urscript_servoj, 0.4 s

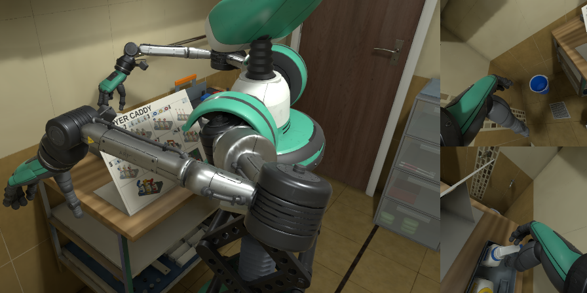R joints 87 44 -81 72 106 -64 -40, 596 -183 207, -2 -1 -100, 46 89 -2, 32, tips 15 23 125, 24 71 126, 6 70 126, -10 40 66, -22 39 60. L joints 75 132 -56 132 109 -59 6, 301 437 335, -1 0 -100, -100 0 1, 96, tips 15 12 123, 21 -106 124, 4 -106 125, -12 -107 122, -28 -104 102. Torso joints 295. Base. Camera -162 834 797, 27 -81 -52, -94 -34 4
servoj([1.5232, 0.7717, -1.4112, 1.2565, 1.8579, -1.1184, -0.7002]) # right
rq_move(170) # right
set_thumb([0.015, 0.023, 0.125]) # right
set_index([0.024, 0.071, 0.126]) # right
set_middle([0.006, 0.070, 0.126]) # right
set_ring([-0.010, 0.040, 0.066]) # right
set_little([-0.022, 0.039, 0.060]) # right
servoj([1.3046, 2.2989, -0.9767, 2.3064, 1.8986, -1.0234, 0.1044]) # left
rq_move(0) # left
set_thumb([0.015, 0.012, 0.123]) # left
set_index([0.021, -0.106, 0.124]) # left
set_middle([0.004, -0.106, 0.125]) # left
set_ring([-0.012, -0.107, 0.122]) # left
set_little([-0.028, -0.104, 0.102]) # left
set_torso([0.295])
set_base([0.000, 0.000, 0.0000])

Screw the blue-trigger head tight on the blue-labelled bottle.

servoj([1.5211, 0.5183, -1.3236, 0.7973, 2.0017, -1.5225, -1.3797]) # right
rq_move(169) # right
set_thumb([0.015, 0.024, 0.125]) # right
set_little([-0.021, 0.039, 0.060]) # right
servoj([1.3059, 2.3008, -0.9756, 2.3082, 1.8996, -1.0246, 0.1049]) # left
set_base([0.000, 0.000, -0.0001])
